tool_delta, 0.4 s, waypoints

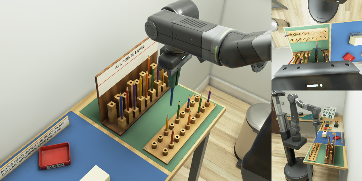R 109 634 695, 0 100 0, -63 0 -78, 6. Base. Camera 890, 0 69 72, 100 1 0

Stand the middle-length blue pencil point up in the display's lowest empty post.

R386500453500500500494 B500500500
